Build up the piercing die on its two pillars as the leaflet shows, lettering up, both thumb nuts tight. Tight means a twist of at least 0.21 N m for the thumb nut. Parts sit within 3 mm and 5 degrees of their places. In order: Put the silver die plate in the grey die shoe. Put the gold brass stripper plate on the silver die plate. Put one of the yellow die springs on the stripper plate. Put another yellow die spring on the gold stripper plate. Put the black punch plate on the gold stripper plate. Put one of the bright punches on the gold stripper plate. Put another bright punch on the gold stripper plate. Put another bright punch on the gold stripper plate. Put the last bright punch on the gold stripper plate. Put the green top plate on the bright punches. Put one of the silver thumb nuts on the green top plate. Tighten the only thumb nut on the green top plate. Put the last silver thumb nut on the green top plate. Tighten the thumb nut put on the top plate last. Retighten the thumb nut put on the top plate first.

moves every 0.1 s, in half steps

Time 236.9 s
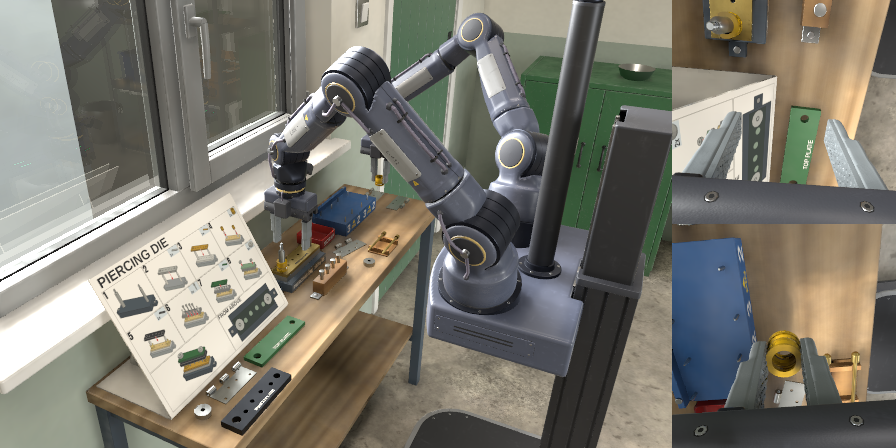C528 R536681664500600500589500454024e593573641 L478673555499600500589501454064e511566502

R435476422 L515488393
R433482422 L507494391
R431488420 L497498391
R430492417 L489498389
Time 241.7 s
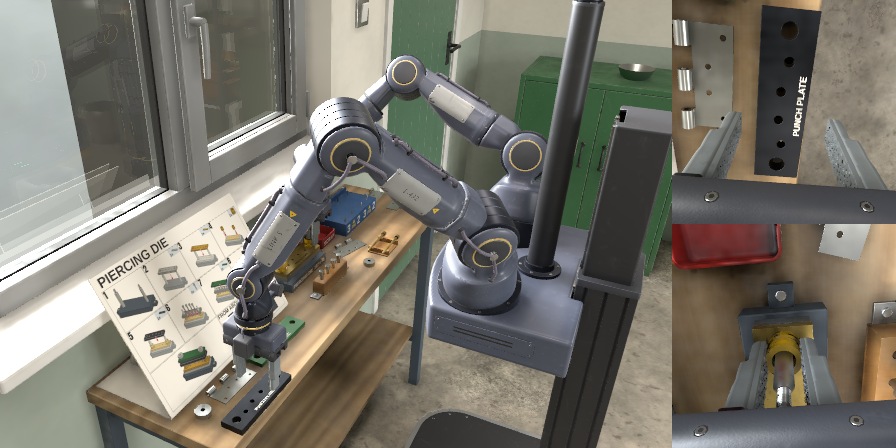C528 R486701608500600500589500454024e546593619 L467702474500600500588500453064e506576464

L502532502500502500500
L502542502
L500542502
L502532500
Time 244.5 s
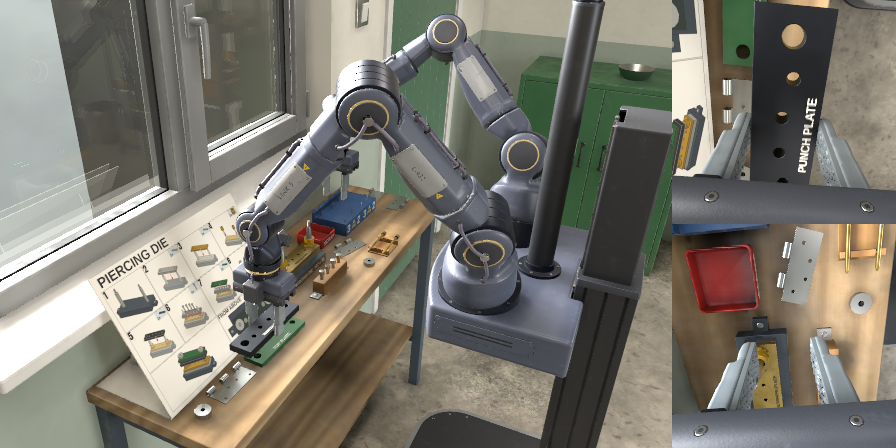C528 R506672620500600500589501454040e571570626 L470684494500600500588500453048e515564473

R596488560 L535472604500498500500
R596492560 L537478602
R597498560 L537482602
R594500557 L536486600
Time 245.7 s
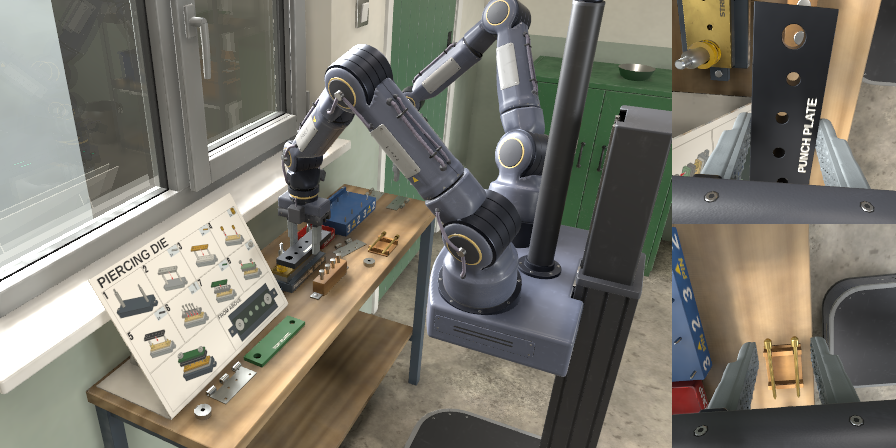C528 R553675650500600500589500454040e605561631 L485679562500600500589500454048e512567511

L485496605
L480496600502498502500
L476498591
L477500579
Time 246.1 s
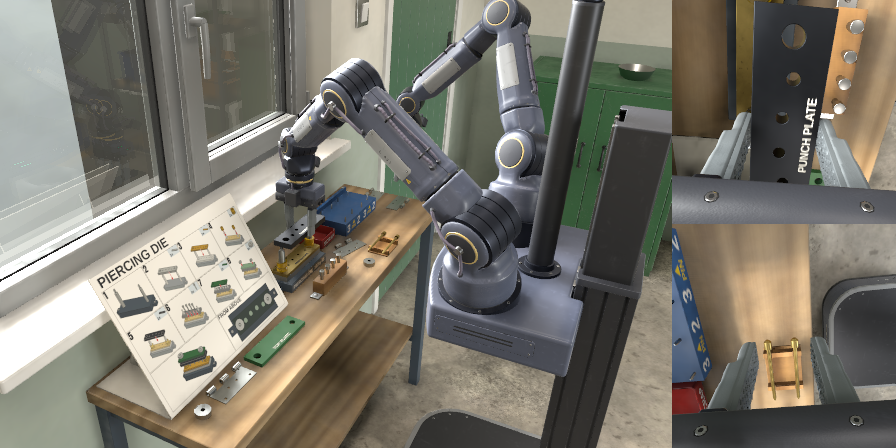C528 R553675650500600500589500454040e605561631 L482680585500600500589500454048e510577526

L481502551
L487502532
hold
L500494500500500500500
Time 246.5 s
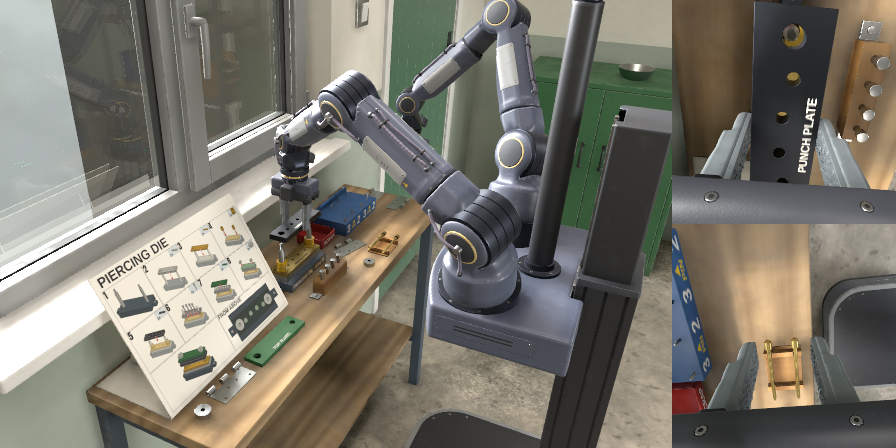C528 R553675650500600500589500454040e605561631 L479682593500600500589500454048e509583532

hold
hold
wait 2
R501498496 L499494496
R499498494
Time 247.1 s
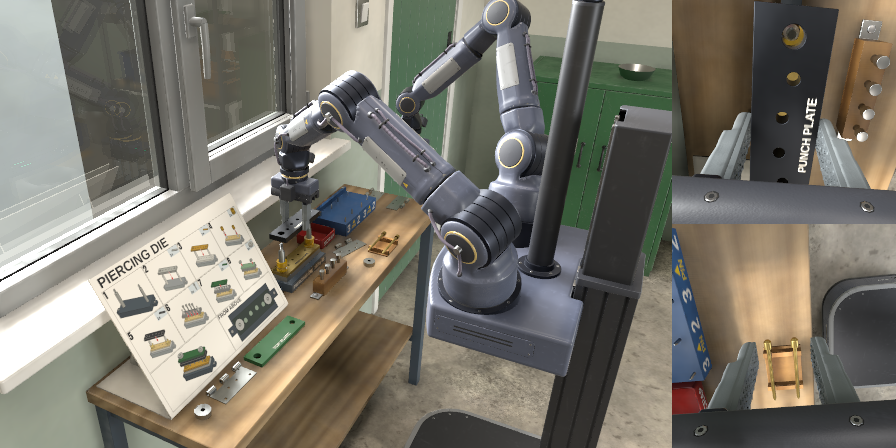C528 R553675650500600500589500454040e605561631 L478681593500600500589500454048e509583532

L499494496
hold
L501492496
hold
L501498496
L501506496
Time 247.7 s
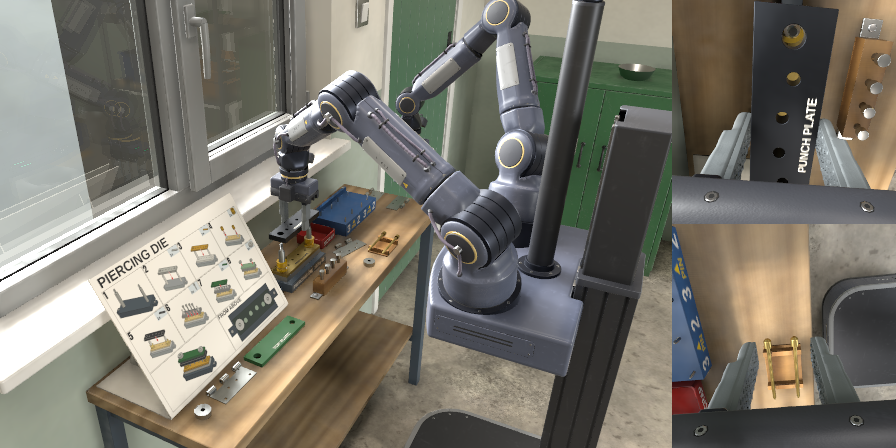C528 R552675649500600500589500454040e605561631 L478682592500600500589500454048e509583532

L503514497
L502518498
L500520498
L500518498
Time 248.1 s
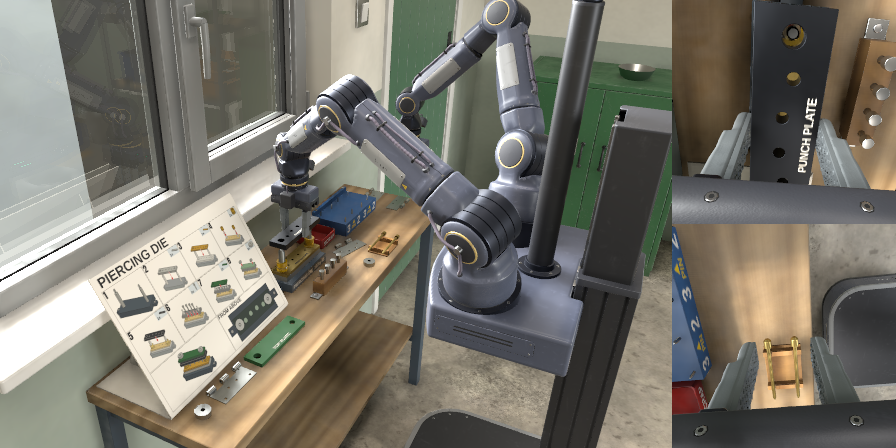C528 R552675649500600500589500454040e605561631 L478687592500600500589500454048e508585533

L500518498
L500518498
L500518498
L501520496
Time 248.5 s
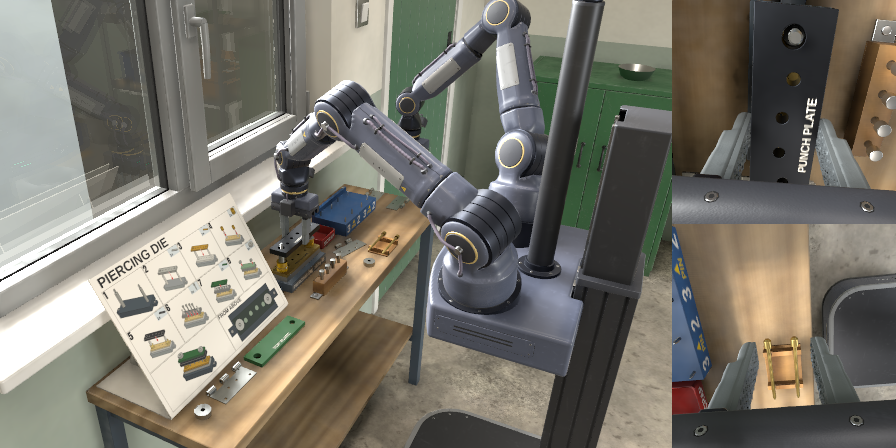C528 R552675649500600500589500454040e605561631 L478692593500600500589500454048e507588535

L501518496
L501516496
L501510496
hold
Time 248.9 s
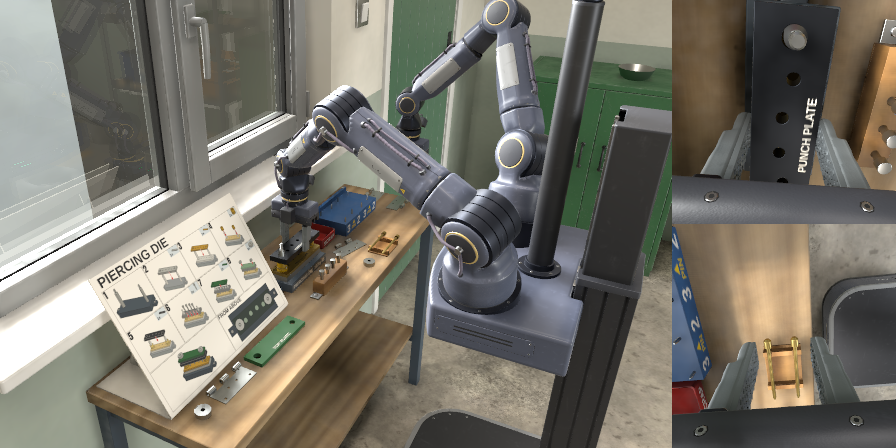C528 R552675649500600500589500454040e605561631 L478697593500600500589500454048e506591536

L501496496
hold
hold
L501498496500500500513
hold
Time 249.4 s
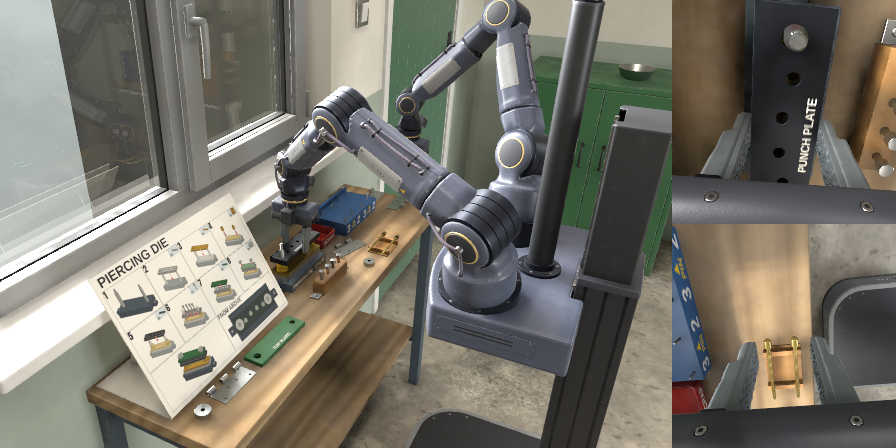C528 R552675649500600500589500454040e605561631 L478697593500600500589500454048e506591536

hold
hold
hold
hold
L502492498
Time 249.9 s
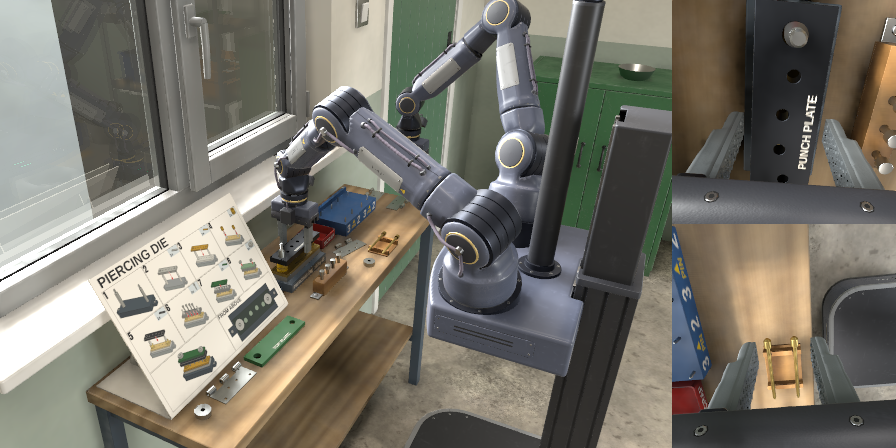C528 R552675649500600500589500454040e605561631 L478697592500600500589500454061e506591536

L502476498
L509456488
L524438466
L542442446
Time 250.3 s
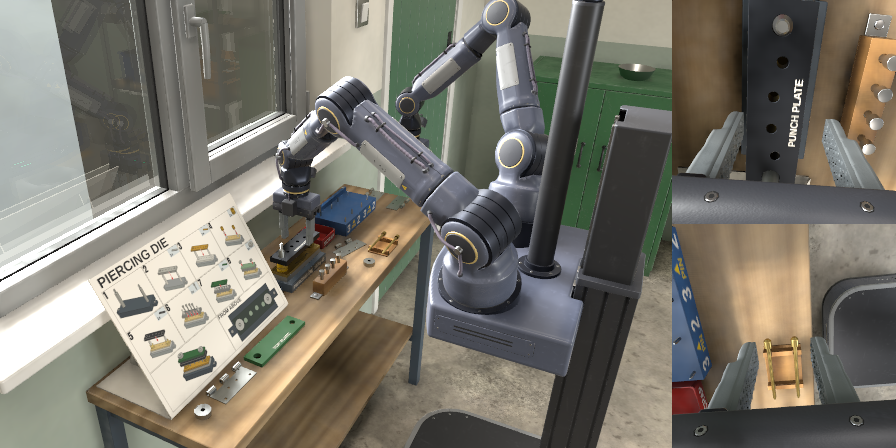C528 R552676649500600500589500454040e605561631 L480688589500600500589500454061e508584531

L556466428
L560496423
L554522432
L540540449
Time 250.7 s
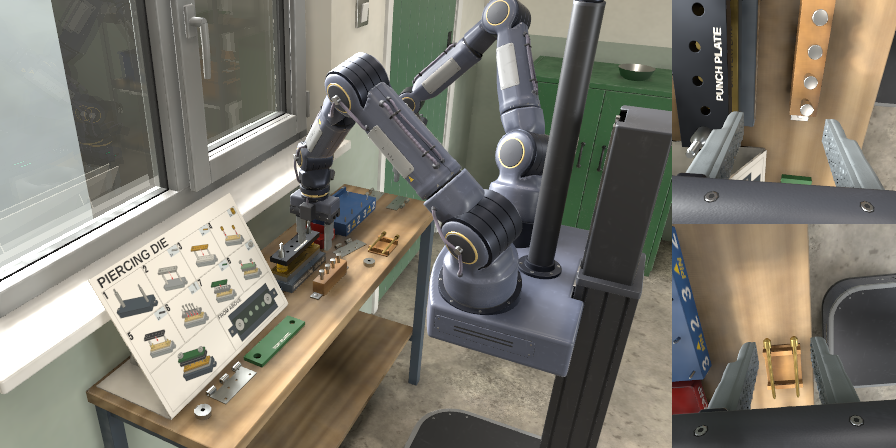C528 R553675649500600500589500454040e605561631 L491685576499600500589501454061e513572523

L522546472
L509548486
L504546493
L502542498
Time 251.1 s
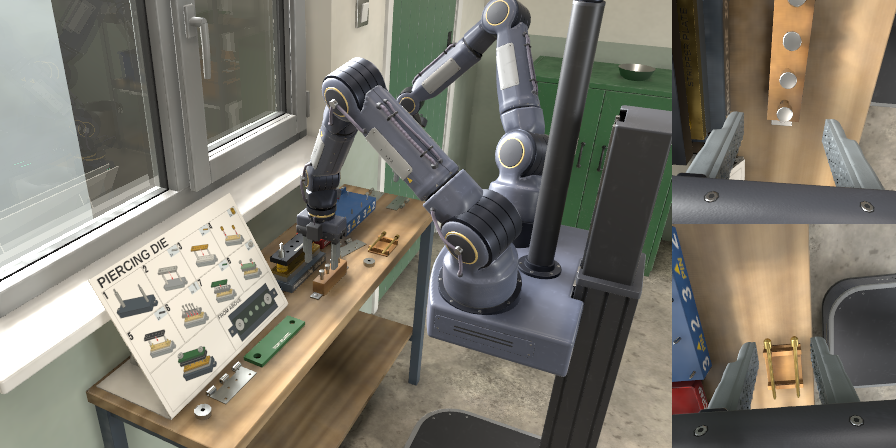C528 R552675649500600500589500454040e605561631 L495697571500600500589500454061e511576525

L500534498
L500522498
L500510498
hold
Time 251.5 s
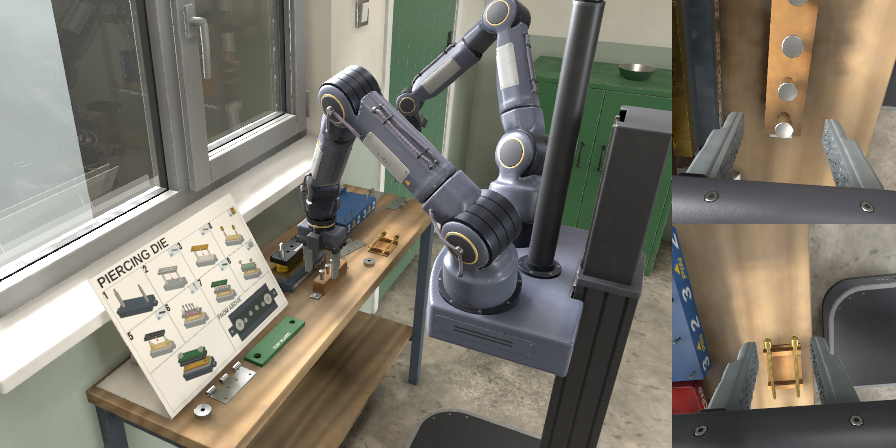C528 R552675649500600500589500454040e605561631 L495703571500600500589500454061e509579528

hold
L500498498500500500460
L500498498500500500460
L500498498500500500460
L501498496500500500460
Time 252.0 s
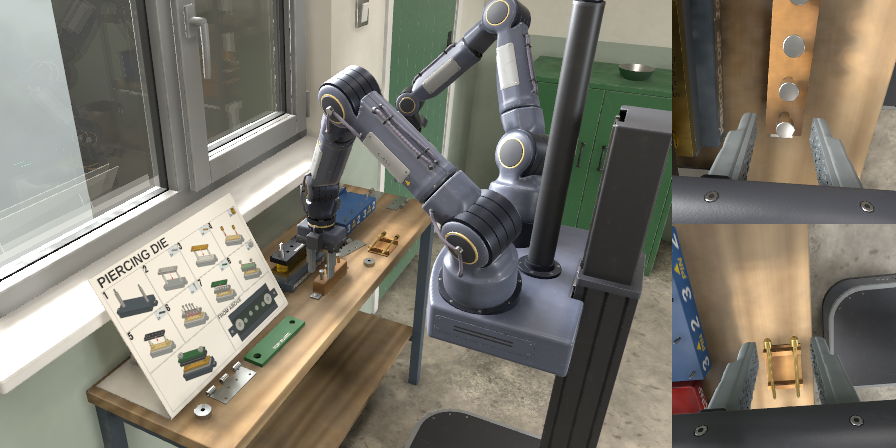C528 R552675649500600500589500454040e605561631 L495702571500600500589500454034e509579528

L500498498500500500460
hold
L502500498
hold
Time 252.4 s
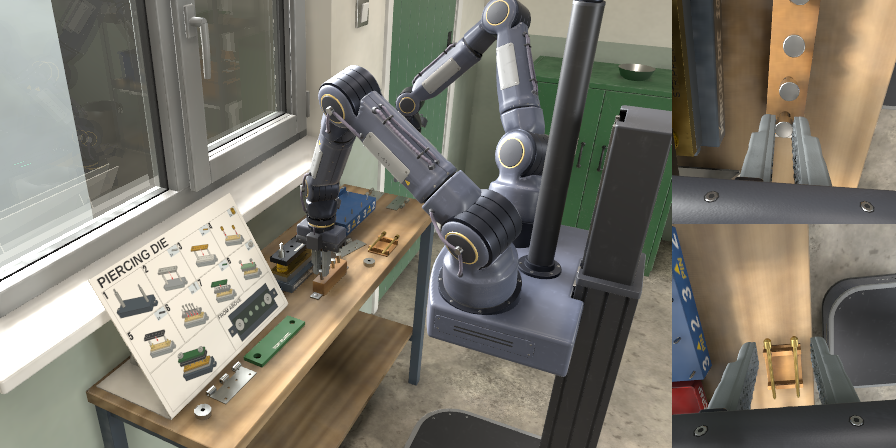C528 R552675649500600500589500454040e605561631 L495702571500600500589500454013e509579528

L502498498
L500486498
L500470498
L500442498
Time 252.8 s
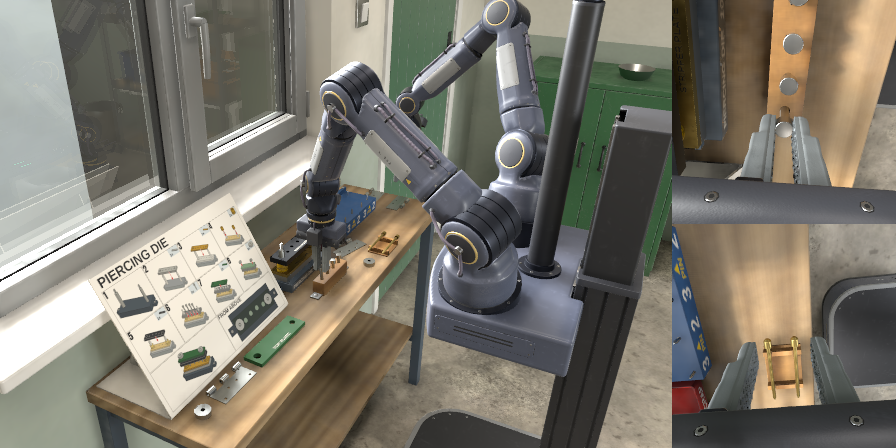C528 R552675649500600500589500454040e605561631 L495698571500600500589500454012e510578527

L498420500
L487410505
L470410514
L447432527
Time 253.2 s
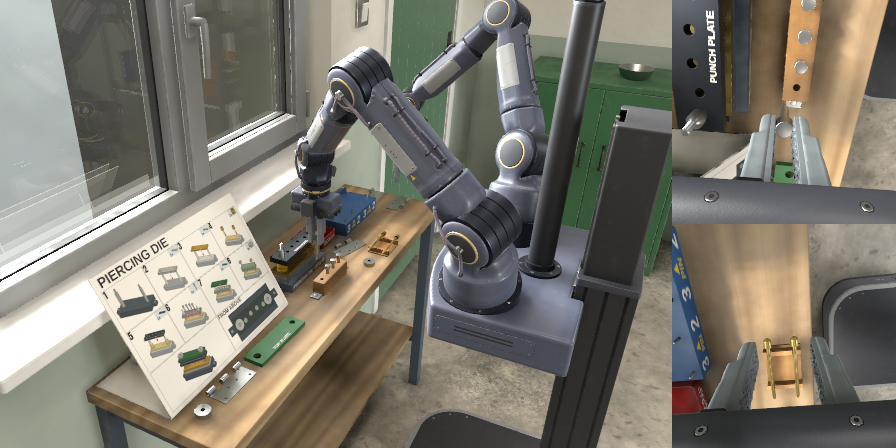C528 R552675649500600500589500454040e605561631 L490679573500600500589500454012e514569519

L430460538
L428486538
L438500532
L457510521
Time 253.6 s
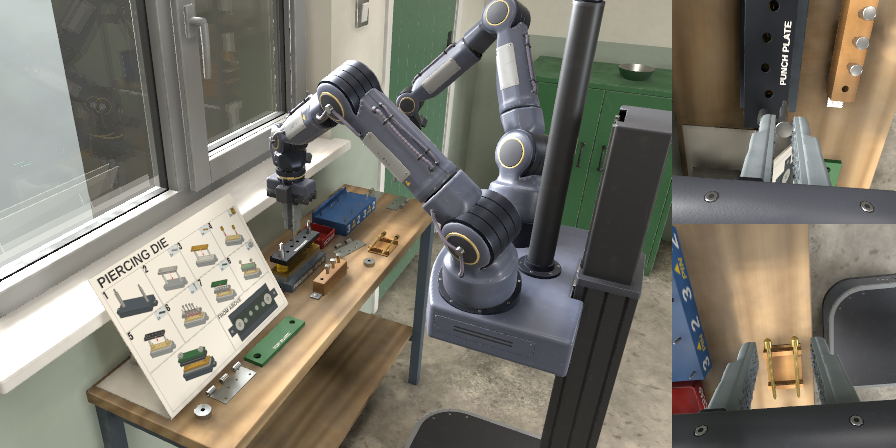C528 R552675649500600500589500454040e605561631 L476677581500600499589499454012e509576522

L475512511
L489508504
hold
hold
hold
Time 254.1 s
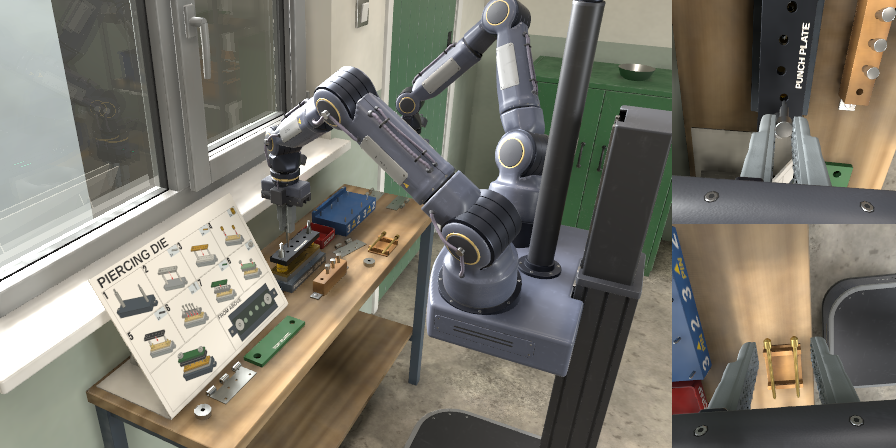C528 R552675649500600500589500454040e605561631 L474679582500600500589500454012e507579524

L500508498
L500518498
L500524498
L502522498
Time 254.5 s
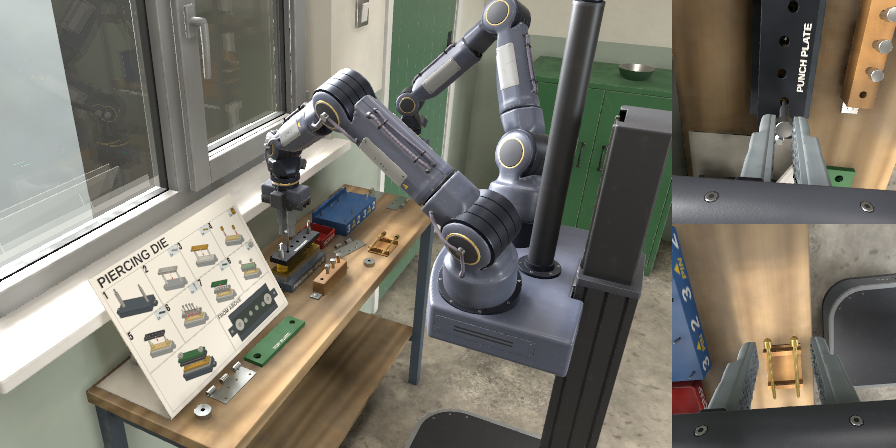C528 R552675649500600500589500454040e605561631 L474682582500600500589500454012e507581525

L503522497
L501522496502500500500
L500524498
L500522498
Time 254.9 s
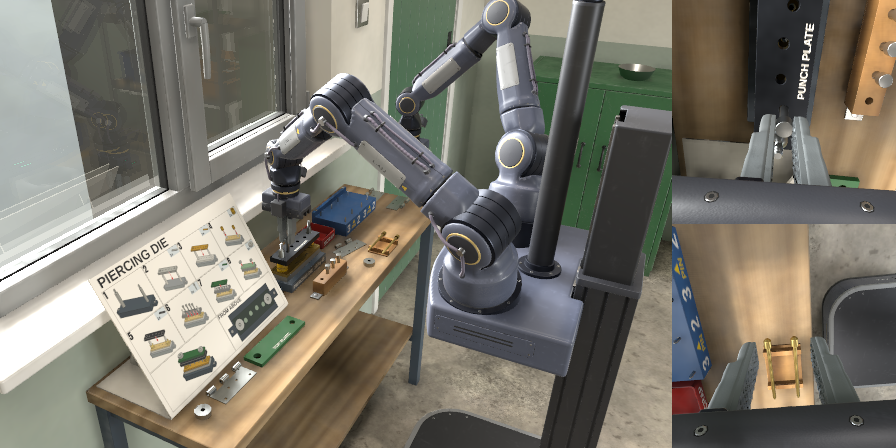C528 R552675649500600500589500454040e605561631 L474687582500600500589500454012e505583526

L500522498
L500522498
L500520498
L500516498
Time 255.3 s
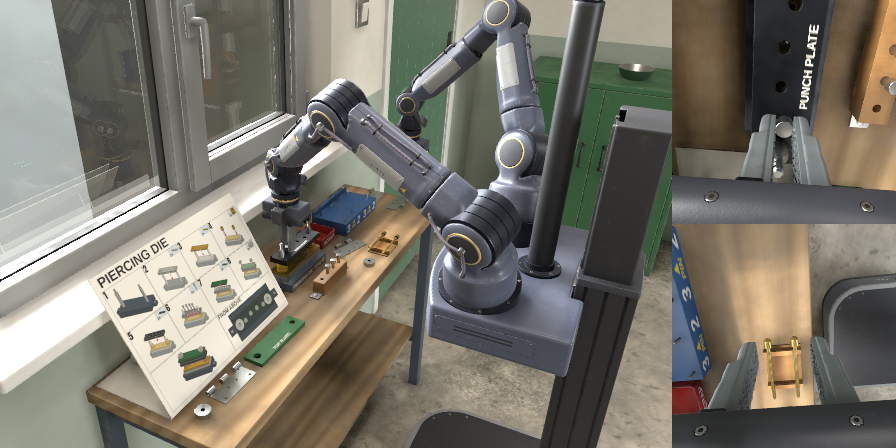C528 R552675649500600500589500454040e605561631 L474692582500600500589500454012e504586528

L502508498
hold
hold
L502502498500500500518
hold
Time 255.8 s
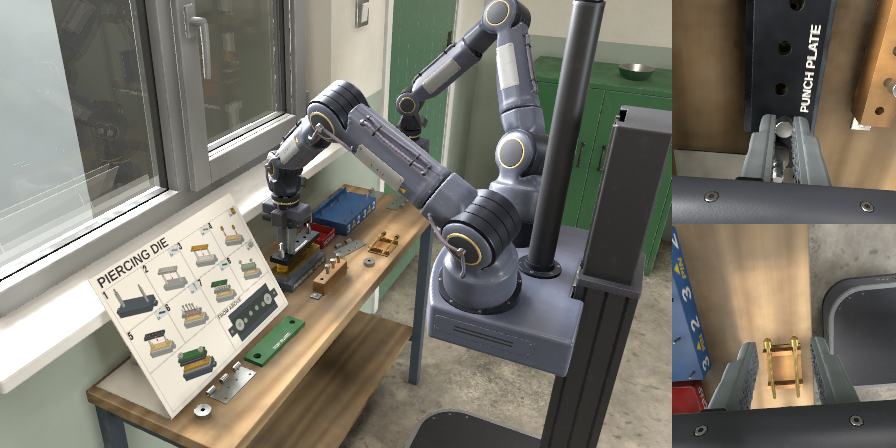C528 R552675649500600500589500454040e605561631 L474693582500600500589500454012e504586528

hold
hold
hold
hold
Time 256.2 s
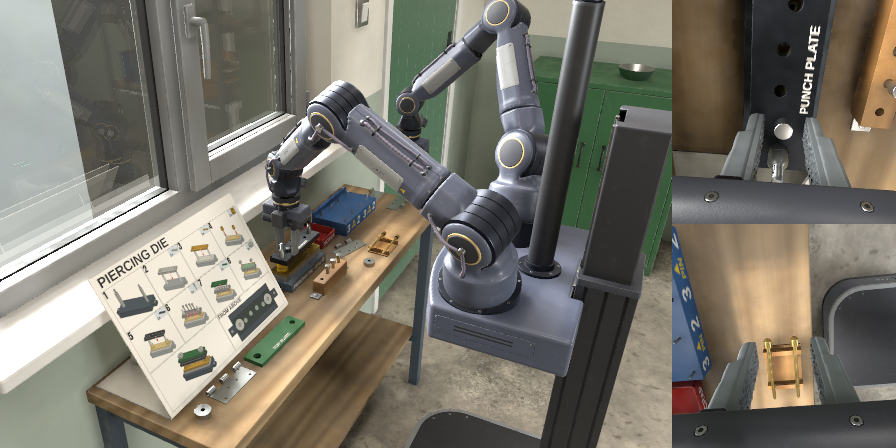C528 R552675649500600500589500454040e605561631 L474694582500600500589500454030e504587528

L500488498
L500474498
L518460494
L548452488
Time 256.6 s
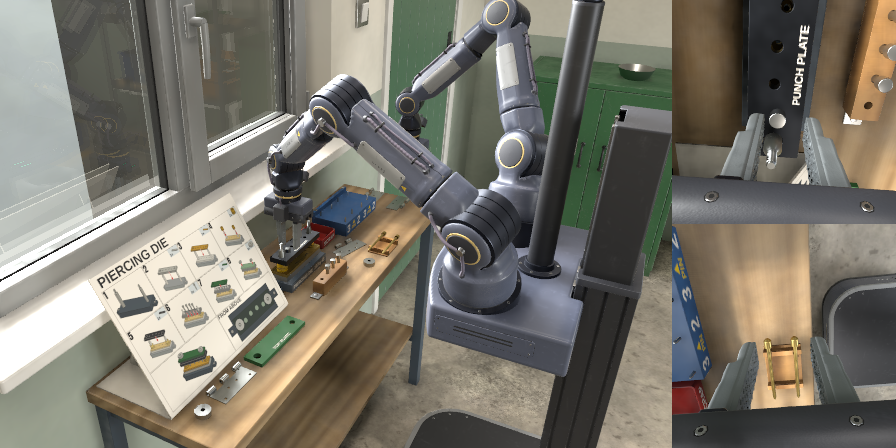C528 R552675649500600500589500454040e605561631 L476688582500600500589500454030e505583527

L575460484
L590482481
L588508482
L571532485
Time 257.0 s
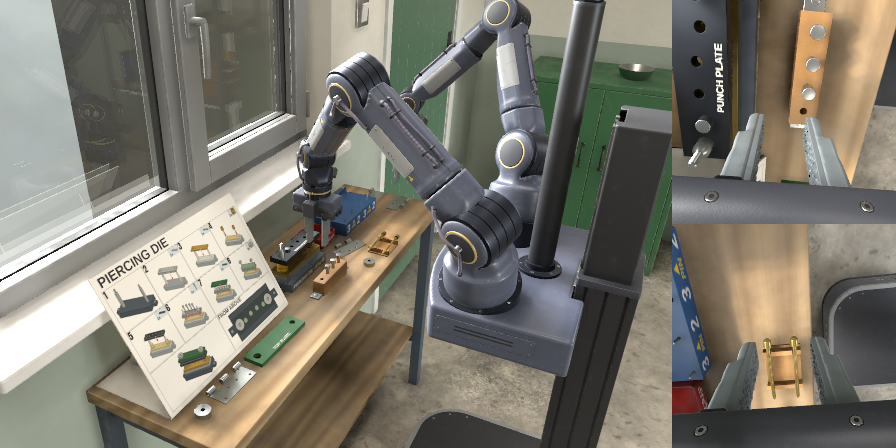C528 R553675649500600500589500454040e605561631 L494686578499600500589501454030e513573524

L545546489
L524548493
L509548496
L503544497
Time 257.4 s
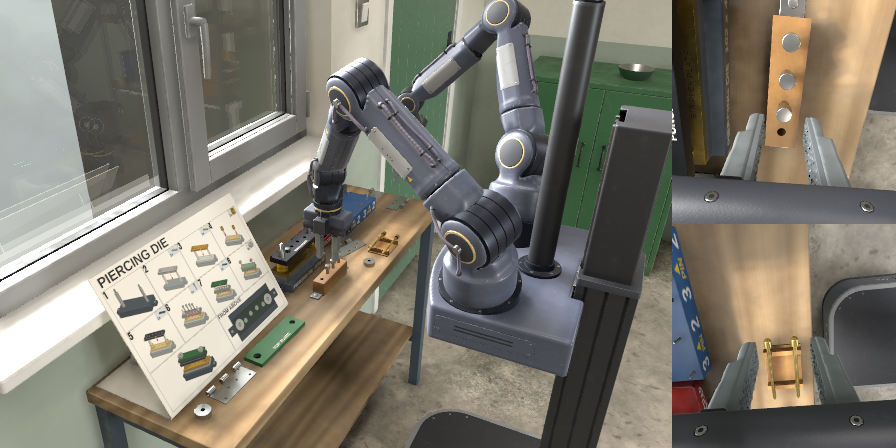C528 R552675649500600500589500454040e605561631 L499697577500600500589500454030e513576529

L500538498
L500530498
L500520498
hold
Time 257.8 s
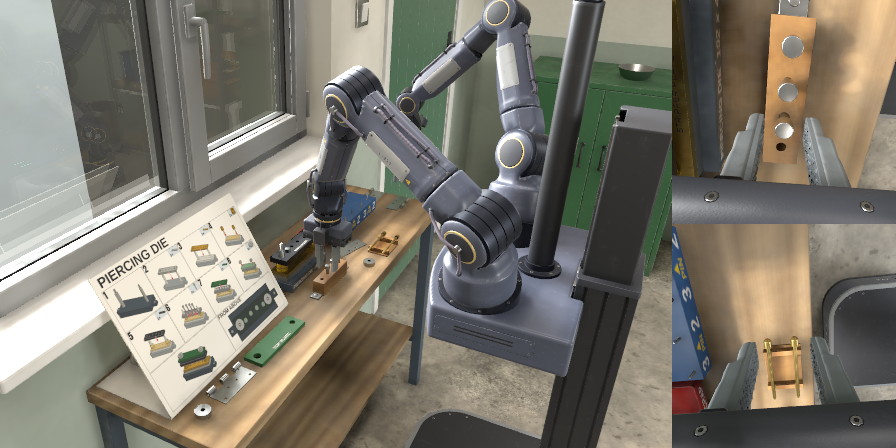C528 R552675649500600500589500454040e605561631 L499703578500600500589500454030e511581532

L500500498
hold
hold
L502498498500500500470
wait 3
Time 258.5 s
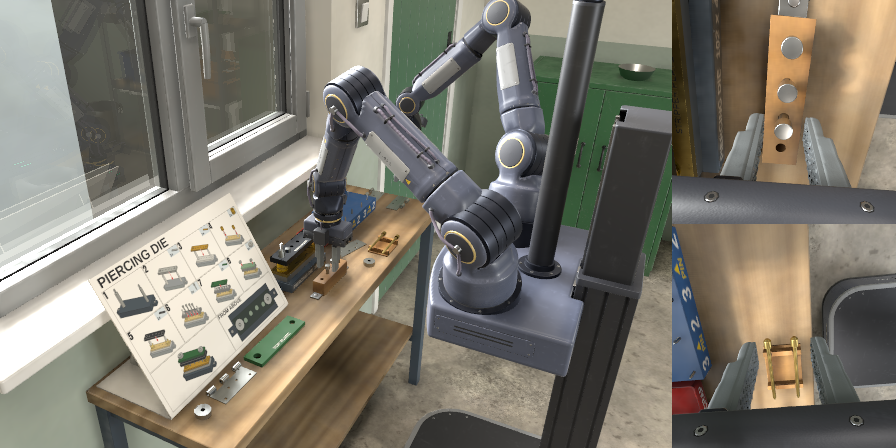C528 R552675649500600500589500454040e605561631 L499703578500600500589500454030e511581533

hold
hold
hold
hold
L500492498
